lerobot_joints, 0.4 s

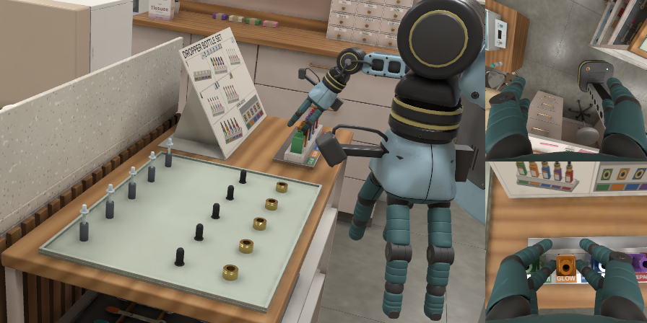R joints 104 135 -106 106 -97 57 -98, 261 -652 948, 47 -17 -87, -35 -94 0, 38, tips 19 -27 131, 19 27 131, -19 21 132, -19 -21 132. L joints 160 85 -131 112 -74 115 -62, 357 403 1162, 0 0 -100, 0 -100 0, 112, tips 19 66 131, 19 -66 131, -19 -66 131, -19 66 131. Torso joints 725. Base. Camera 564 903 1459, -10 -92 -38, -99 6 10
{"right_j1.pos": 103.9, "right_j2.pos": 135.3, "right_j3.pos": -106.4, "right_j4.pos": 106.0, "right_j5.pos": -97.1, "right_j6.pos": 56.9, "right_j7.pos": -98.4, "right_grip.pos": 34, "right_thumb_x.pos": 18.6, "right_thumb_y.pos": -27.0, "right_thumb_z.pos": 130.8, "right_index_x.pos": 18.6, "right_index_y.pos": 27.0, "right_index_z.pos": 131.4, "right_middle_x.pos": -18.6, "right_middle_y.pos": 20.5, "right_middle_z.pos": 131.9, "right_ring_x.pos": -18.6, "right_ring_y.pos": -20.9, "right_ring_z.pos": 131.8, "left_j1.pos": 160.0, "left_j2.pos": 85.1, "left_j3.pos": -131.2, "left_j4.pos": 111.6, "left_j5.pos": -74.0, "left_j6.pos": 114.7, "left_j7.pos": -62.0, "left_grip.pos": 100, "left_thumb_x.pos": 18.6, "left_thumb_y.pos": 66.1, "left_thumb_z.pos": 131.0, "left_index_x.pos": 18.6, "left_index_y.pos": -66.1, "left_index_z.pos": 131.0, "left_middle_x.pos": -18.6, "left_middle_y.pos": -66.1, "left_middle_z.pos": 131.0, "left_ring_x.pos": -18.6, "left_ring_y.pos": 66.1, "left_ring_z.pos": 131.0, "t1.pos": 725.3, "forward.pos": 0.0, "left.pos": 0.0, "turn_left.pos": 0.0}

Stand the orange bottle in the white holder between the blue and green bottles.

{"right_j1.pos": 104.0, "right_j2.pos": 135.1, "right_j3.pos": -108.5, "right_j4.pos": 105.5, "right_j5.pos": -97.5, "right_j6.pos": 54.9, "right_j7.pos": -98.5, "right_grip.pos": 34, "right_thumb_x.pos": 18.6, "right_thumb_y.pos": -27.0, "right_thumb_z.pos": 130.7, "right_index_x.pos": 18.6, "right_index_y.pos": 27.1, "right_index_z.pos": 131.4, "right_middle_x.pos": -18.6, "right_middle_y.pos": 8.8, "right_middle_z.pos": 128.6, "right_ring_x.pos": -18.6, "right_ring_y.pos": -9.2, "right_ring_z.pos": 128.5, "left_j1.pos": 160.0, "left_j2.pos": 85.1, "left_j3.pos": -131.2, "left_j4.pos": 111.6, "left_j5.pos": -74.0, "left_j6.pos": 114.7, "left_j7.pos": -61.9, "left_grip.pos": 100, "left_thumb_x.pos": 18.6, "left_thumb_y.pos": 66.1, "left_thumb_z.pos": 131.0, "left_index_x.pos": 18.6, "left_index_y.pos": -66.1, "left_index_z.pos": 131.0, "left_middle_x.pos": -18.6, "left_middle_y.pos": -66.1, "left_middle_z.pos": 131.0, "left_ring_x.pos": -18.6, "left_ring_y.pos": 66.1, "left_ring_z.pos": 131.0, "t1.pos": 725.3, "forward.pos": 0.1, "left.pos": 0.1, "turn_left.pos": 0.0}
